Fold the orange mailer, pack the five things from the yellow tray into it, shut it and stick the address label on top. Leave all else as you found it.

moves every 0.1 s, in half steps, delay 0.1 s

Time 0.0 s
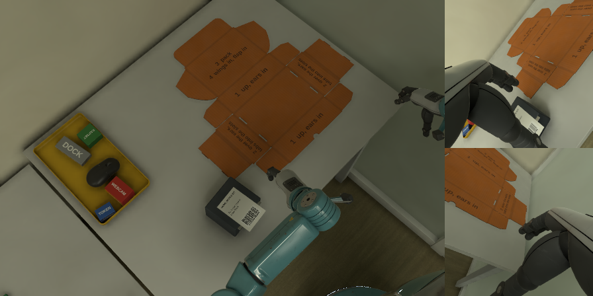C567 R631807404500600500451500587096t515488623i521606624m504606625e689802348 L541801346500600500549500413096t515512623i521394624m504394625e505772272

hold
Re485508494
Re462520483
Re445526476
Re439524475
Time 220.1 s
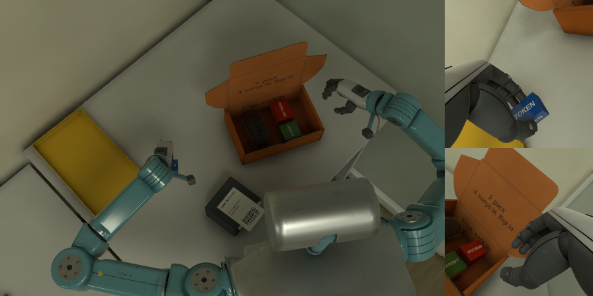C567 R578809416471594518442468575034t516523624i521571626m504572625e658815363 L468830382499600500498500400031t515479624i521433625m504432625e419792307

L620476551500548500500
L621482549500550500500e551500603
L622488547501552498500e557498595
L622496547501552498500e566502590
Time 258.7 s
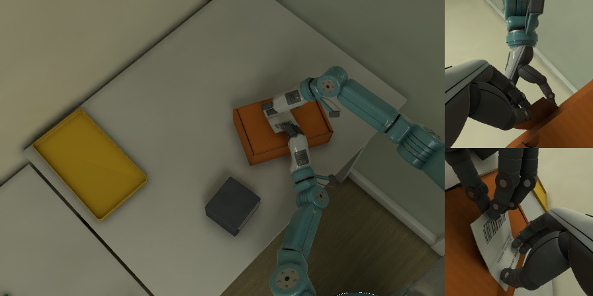C567 R542833425483593534405494468035t515521624i521571625m504572625e625790374 L548830406473547584514588455000t515461624i521450624m504448625e541806289

Rt501502500 L499498502t500501500i500499500m500499500
Lt500502500i500498500m500498500
Rt501502501 L499498502t500502500i500497500m500497500
Lt500503500i500497500m500496500
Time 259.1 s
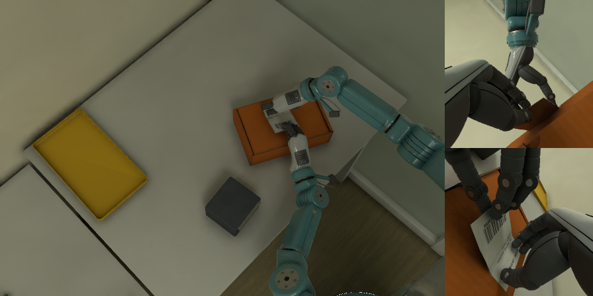C567 R542833425483593534405494468035t515521624i521571625m504572625e625790374 L548829406473547584514588455001t515463624i521448625m504446625e541806289

Lt500508499i500491500m500491500
R503514504500500500500t501502500 L500498500t500509499i500491500
L504498493t500508499i500492501m500494500
L507500481
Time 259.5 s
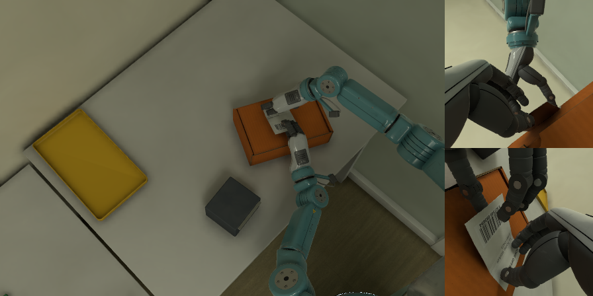C567 R542833426483592534405494468034t515523625i521571625m504572625e625790374 L548829406473547584514588455020t515473624i521439625m504438625e540806289

Rt502501500 L508500475
L504498475
L487498473t500499500
Rt500497501 L469496473t500497500
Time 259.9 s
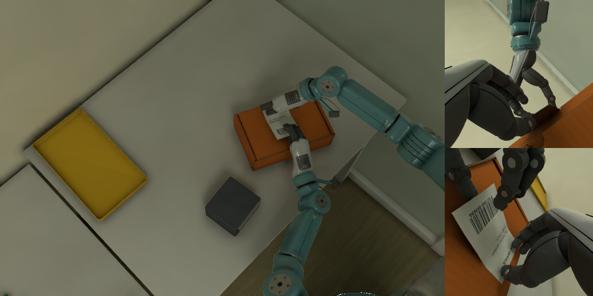C567 R542833425483592534405494468031t516526624i521572625m504572625e625790374 L548828400473547584514588455022t515474624i521437625m504437625e536809285

Rt500496501 L471498483t500496500
Rt500495501
Lt500498500
Rt500494501
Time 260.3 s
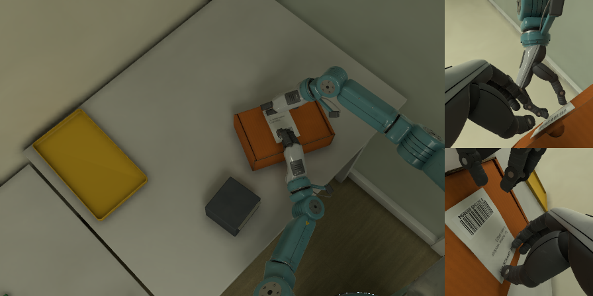C567 R542833425483592534405494468031t515525624i521571625m504572625e625790374 L545828398473547584514588455018t516470624i521437625m504437625e532809282

hold
Rt500493501
hold
Rt500492501 L500504504
Rt500491501
Ri501500500
Rt500491501
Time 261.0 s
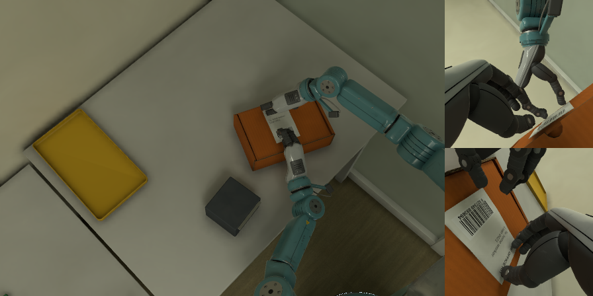C567 R541833425482592534405494468033t515524624i521571625m504572625e625790374 L545828398474547584514588455018t516470624i521437625m504437625e532809283

hold
R505514498 L472490497500502500500e474486493
R506512488498498499500 L424468490500504500500e438470477
R507510481499494497500 L391450484500508500500e417460464
